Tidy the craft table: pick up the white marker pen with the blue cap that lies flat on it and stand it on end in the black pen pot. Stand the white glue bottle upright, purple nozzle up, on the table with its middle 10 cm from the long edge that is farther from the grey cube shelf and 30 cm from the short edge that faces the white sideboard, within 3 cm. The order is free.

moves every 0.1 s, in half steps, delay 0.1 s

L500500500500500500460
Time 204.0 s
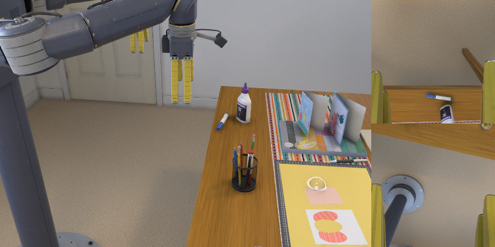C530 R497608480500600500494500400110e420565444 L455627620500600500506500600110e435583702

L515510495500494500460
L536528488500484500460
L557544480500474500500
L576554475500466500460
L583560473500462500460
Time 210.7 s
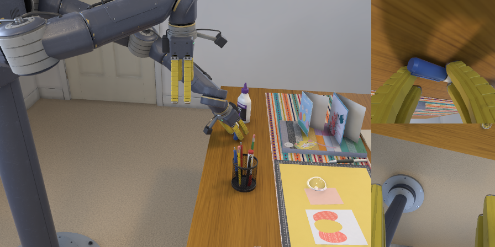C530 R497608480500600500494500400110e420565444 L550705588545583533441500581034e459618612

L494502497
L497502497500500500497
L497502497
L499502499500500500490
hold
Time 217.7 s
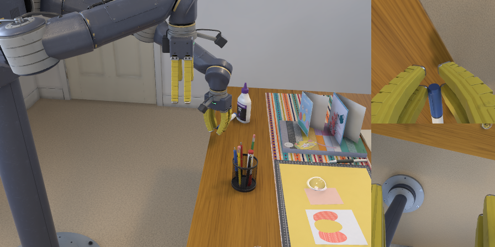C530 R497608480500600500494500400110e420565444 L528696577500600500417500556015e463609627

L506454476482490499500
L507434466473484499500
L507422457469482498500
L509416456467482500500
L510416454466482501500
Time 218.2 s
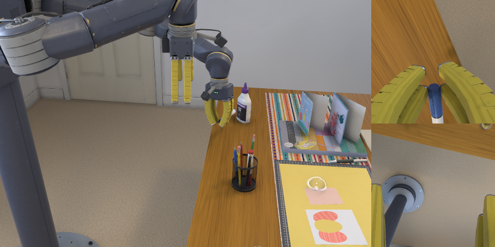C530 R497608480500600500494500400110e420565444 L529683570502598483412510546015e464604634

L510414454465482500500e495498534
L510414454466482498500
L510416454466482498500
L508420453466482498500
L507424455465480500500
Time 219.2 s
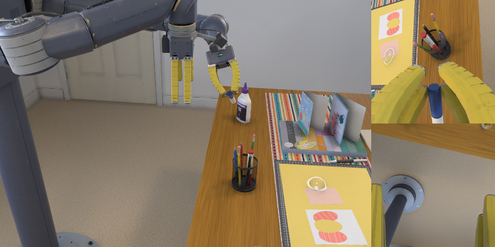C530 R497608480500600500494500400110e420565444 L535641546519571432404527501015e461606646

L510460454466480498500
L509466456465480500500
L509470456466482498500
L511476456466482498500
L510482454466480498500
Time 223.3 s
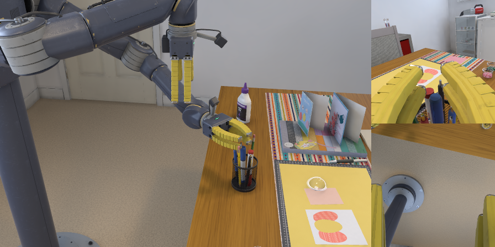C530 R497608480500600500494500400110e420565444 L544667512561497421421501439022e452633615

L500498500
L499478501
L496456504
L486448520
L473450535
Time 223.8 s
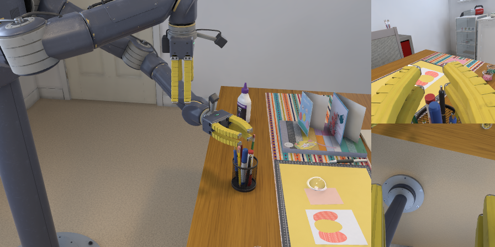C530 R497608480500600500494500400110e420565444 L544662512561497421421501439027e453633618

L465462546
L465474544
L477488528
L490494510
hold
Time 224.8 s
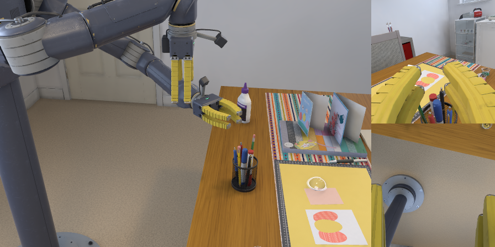C530 R497608480500600500494500400110e420565444 L536653522561497421421501439027e447640636

hold
hold
L500502508500494503540e489514503
L499504518500492503540e480524509
L496504521500492503540e492510517
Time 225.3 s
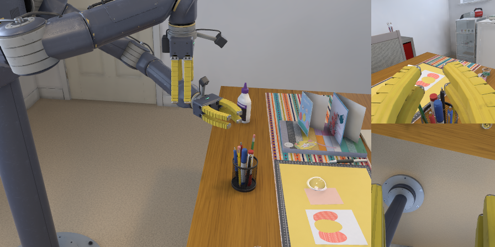C530 R497608480500600500494500400110e420565444 L536653522562498422422501438027e447641636

L499504521500490503540
L501508531500484506540
L499512548502478510540
L499516562503472511540
L499518568502468513529
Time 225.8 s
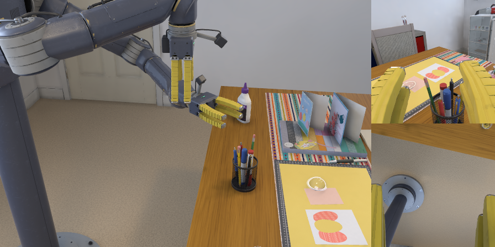C530 R497608480500600500494500400110e420565444 L536655529570500429429498430066e448638644

L498522572502466513500
L498522575503466514500
L497520574502466516500
L497518574500464514500
L497518574502464513500
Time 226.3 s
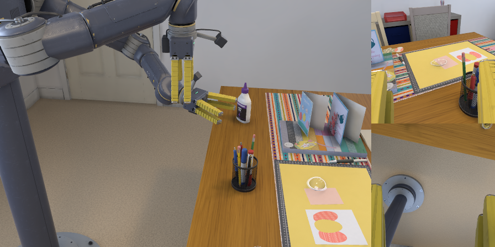C530 R497608480500600500494500400110e420565444 L535660550589513455456493411102e445638653

L497520577502464513500e483516512
L498518575502464513500
L498518575502464513500
L498516575502464513500
L497518577502464513500
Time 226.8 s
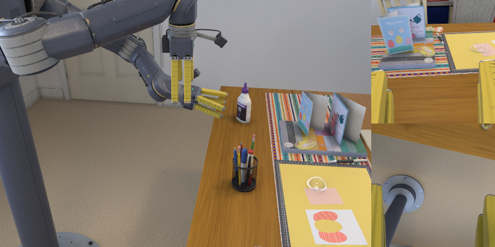C530 R497608480500600500494500400110e420565444 L533665570596525486487491401102e441642657

L497518574502462513500
L497518574502462513500
L498520575502462513500
L504520578502464513500
L511524573502464513500
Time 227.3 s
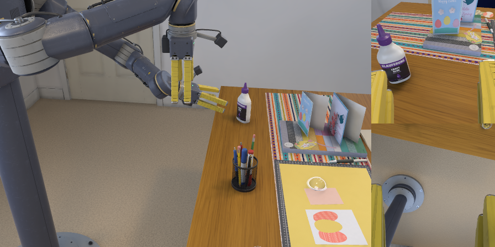C530 R497608480500600500494500400110e420565444 L532670589592535514518494402102e436649656

L526530569502466510500
L539536561502470510500
L547534550500476508500
L541526533500482506500
L524512515
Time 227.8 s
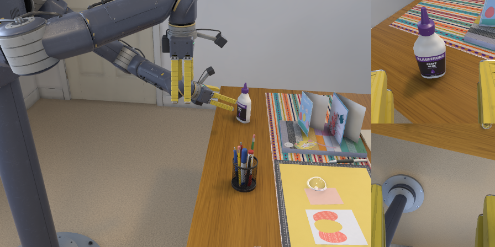C530 R497608480500600500494500400110e420565444 L539679608579545542547499412102e437651649

hold
hold
L500500500
L506504503500500500494
L523514513
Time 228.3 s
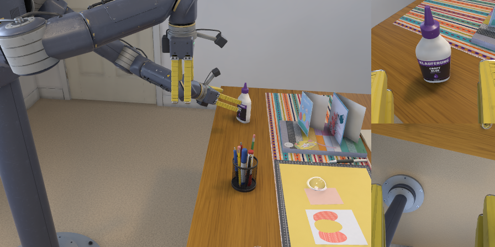C530 R497608480500600500494500400110e420565444 L542680610577545545551500414102e438650647

L542524523
L553530531
L556532531
L555530529500502500500
L546528524500502500483
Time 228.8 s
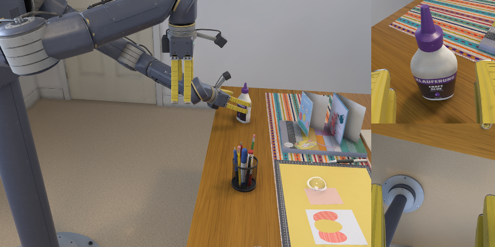C530 R497608480500600500494500400110e420565444 L555687617577545546551500414097e442645644

L535520519
L526514513497502500470
L514508505
L504504501
hold
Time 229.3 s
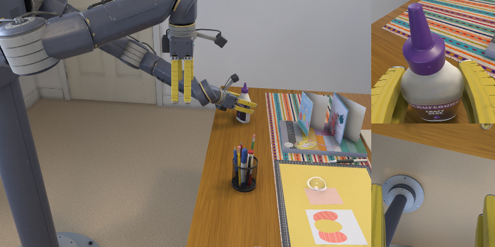C530 R497608480500600500494500400110e420565444 L562691621577545545550500413063e446642640

hold
L500478500500500500497
L500454500500500500497e505484524
L501438501
L500442500
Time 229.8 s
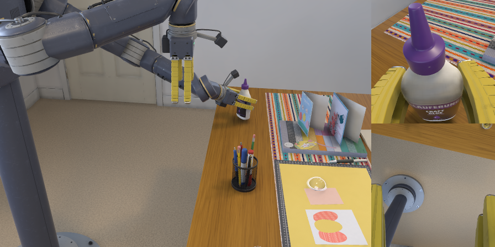C530 R497608480500600500494500400110e420565444 L562685621577545544550500413062e446640642

L500462500
hold
hold
hold
L489498471500506500500
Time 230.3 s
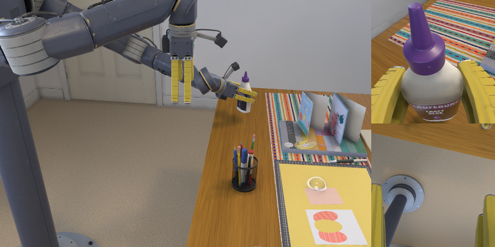C530 R497608480500600500494500400110e420565444 L562679622577545544550500413062e447638645

L477498440500514500500
L465500415500520500500
L460498405500522500500
L459500398500522500500
L459500395500524500500
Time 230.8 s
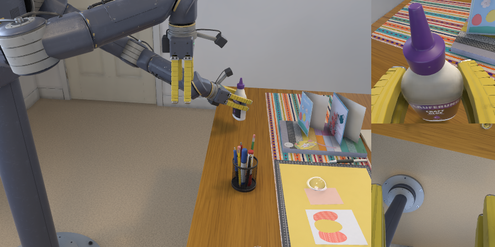C530 R497608480500600500494500400110e420565444 L554679602583546532536500407062e445642645

L457500394500524500500
L457500394500524500500e498506479
L459500395500524500500
L459498395500524500500
L456500395500524500500
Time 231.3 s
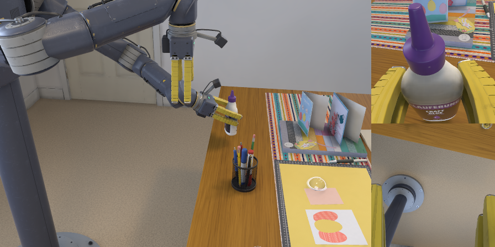C530 R497608480500600500494500400110e420565444 L543679574588545513515500401062e444645639

L457500397500524500500
L459498395500526500500
L459498395500526500500
L460498394500524500500
L461500392499524501500
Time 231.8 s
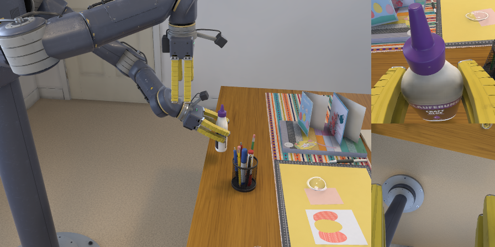C530 R497608480500600500494500400110e420565444 L532679546589545493492500400062e443647629

L464498392499526501500
L467498392500526500500e511482453
L470498392500526500500
L473498389500528500500
L480498390500528500500
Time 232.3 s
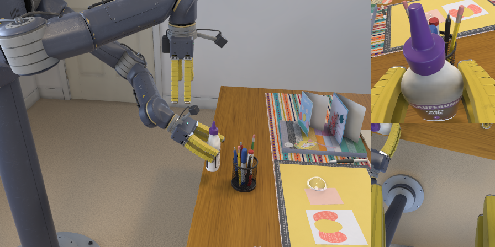C530 R497608480500600500494500400110e420565444 L523679516585545473469500405062e445644615

L490496389500530500500
L504496388499530501500
L518498393499530501500
L528508406501530501500
L533520421501526501500
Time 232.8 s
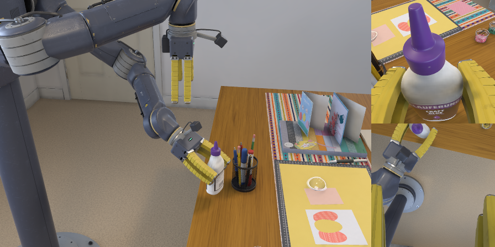C530 R497608480500600500494500400110e420565444 L523679489576545453447500415062e447635595

L525534450499518501500
L513546474500510500500
L505544494
L500536500
L500524503
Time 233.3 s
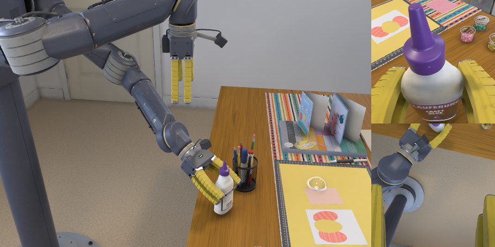C530 R497608480500600500494500400110e420565444 L529688476568545443435501424062e442630576

L501512501
hold
hold
L500502500500500500517
hold
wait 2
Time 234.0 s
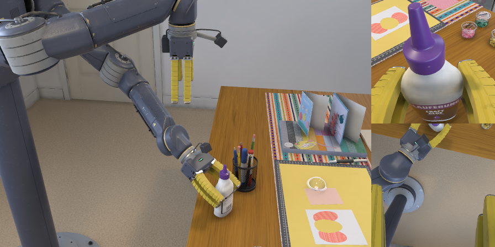C530 R497608480500600500494500400110e420565444 L529691477568545443436500424062e439631573

hold
hold
L500500503500500500516
L489494512
L474484522
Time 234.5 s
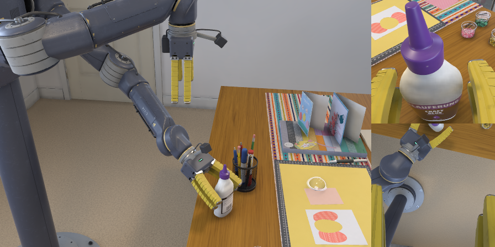C530 R497608480500600500494500400110e420565444 L529692477568545443435500424088e439631573

L461474535
L452466542
L446458548499500501514
L442448550
L445438547
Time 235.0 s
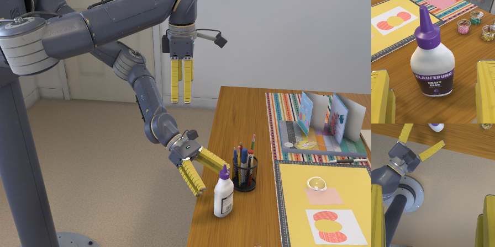C530 R497608480500600500494500400110e420565444 L519685485568545443436500423099e448635598

L450434541
L457436537
L464444532
L474456525
L486478512
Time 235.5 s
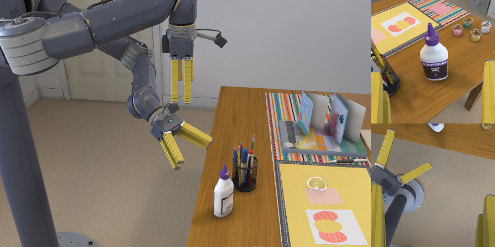C530 R497608480500600500494500400110e420565444 L505668497568545443436500423110e452634616

hold
hold
hold
hold
hold
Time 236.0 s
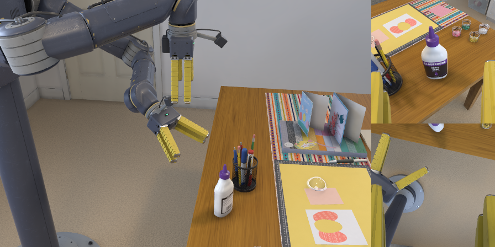C530 R497608480500600500494500400110e420565444 L503665498568545443436500423110e452633618

hold
hold
hold
hold
hold
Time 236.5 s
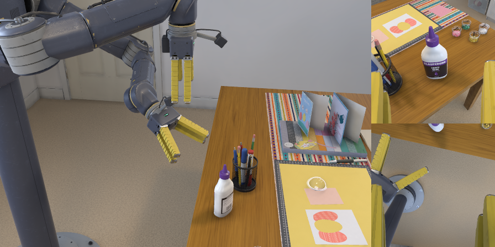C530 R497608480500600500494500400110e420565444 L503665498568545443436500423110e452633618

done
